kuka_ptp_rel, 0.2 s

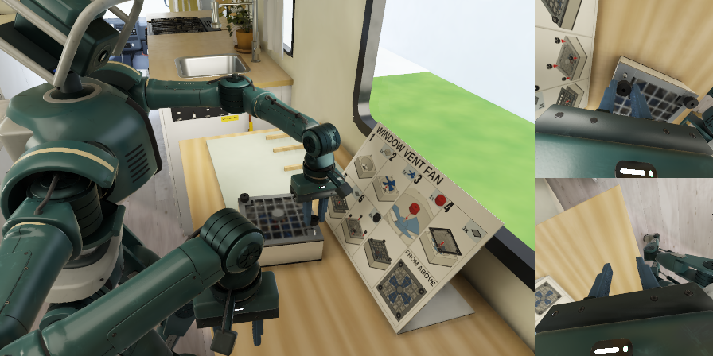R joints 84 97 -75 128 -82 97 -58, 294 -397 1028, 0 2 -100, -100 2 0, 43. L joints 91 -6 -92 58 92 -88 163, 503 -87 977, 0 0 -100, -99 -15 0, 25. Torso joints 413. Base. Camera 281 -722 1543, 14 81 -56, 99 -17 0

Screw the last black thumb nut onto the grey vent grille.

L: PTP_REL {A1 -0.26, A2 -0.94, A3 -0.05, A4 -1.35, A5 -0.16, A6 0.11, A7 -0.41}
L: GRIP(14.9)
